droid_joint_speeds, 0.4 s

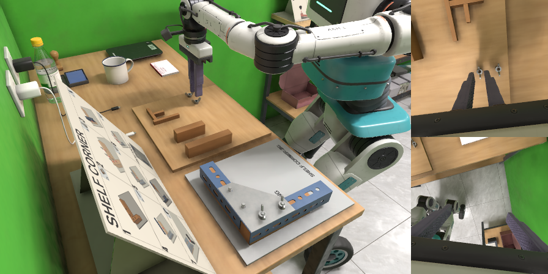R joints 147 71 -114 106 -64 114 -143, 349 -380 296, 0 0 -100, 0 -100 0, 128. L joints 84 4 -82 68 81 -95 87, 510 -15 62, 0 0 -100, 39 -92 0, 23. Torso joints 286. Base. Camera 570 831 548, -8 -77 -63, -99 11 0

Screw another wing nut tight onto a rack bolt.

[0.00, 0.00, 0.00, 0.00, 0.00, 0.00, 0.00, 0.00, -0.07, -0.01, -0.03, -0.02, -0.05, 0.06, -0.02, 0.82, 0.000, 0.000, 0.000, 0.000]
